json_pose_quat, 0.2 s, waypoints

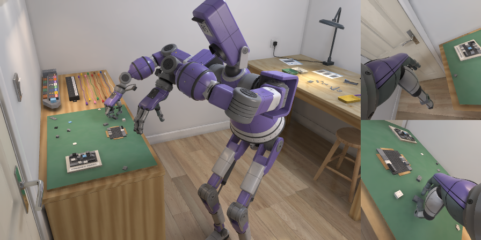R 363 -588 22, 0 0 -100, 100 7 0, 12, tips 18 28 107, 17 66 108, 6 44 74, -10 40 66. L 532 -38 250, 0 0 -100, -100 0 0, 96, tips 15 12 123, 21 -106 124, 4 -106 125, -13 -107 122. Base. Camera 1119 753 766, -61 -65 -46, -73 68 0
{"right": {"position": [0.363, -0.588, 0.022], "rotation": [0.001, 0.682, 0.732, 0.000], "gripper": 0.012, "thumb": [0.018, 0.028, 0.107], "index": [0.017, 0.066, 0.108], "middle": [0.006, 0.044, 0.074], "ring": [-0.010, 0.040, 0.066]}, "left": {"position": [0.532, -0.038, 0.250], "rotation": [0.000, 0.707, -0.707, 0.000], "gripper": 0.096, "thumb": [0.015, 0.012, 0.123], "index": [0.021, -0.106, 0.124], "middle": [0.004, -0.106, 0.125], "ring": [-0.013, -0.107, 0.122]}, "base": [0.000, 0.000, 0.000]}

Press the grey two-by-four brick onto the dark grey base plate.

{"right": {"position": [0.363, -0.587, 0.014], "rotation": [0.000, 0.685, 0.729, 0.000], "middle": [0.006, 0.044, 0.075]}, "left": {"position": [0.532, -0.039, 0.250]}, "base": [0.001, 0.000, 0.000]}
